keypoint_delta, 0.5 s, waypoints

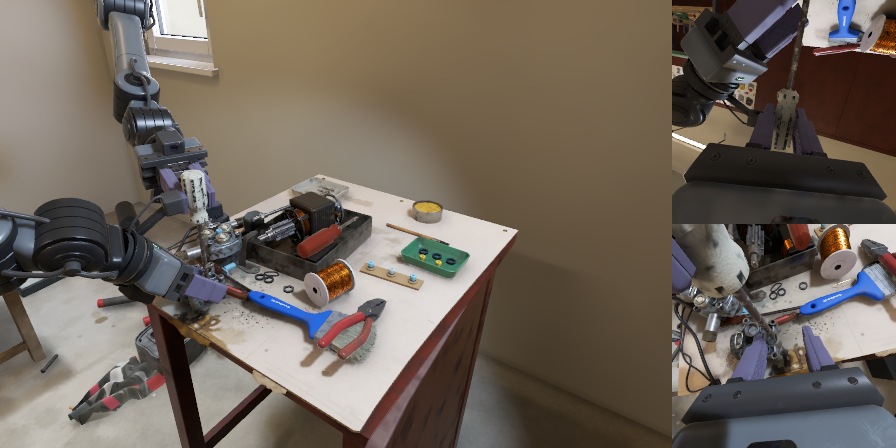R -193 382 524, 46 70 55, 76 2 -65, 50. L -194 251 546, 56 25 -79, 81 1 58, 28. Base. Camera 440, 0 47 88, 100 -1 0

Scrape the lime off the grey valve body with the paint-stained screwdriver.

R498505501505504494498502500 L497487498477501486522502518 B500500500
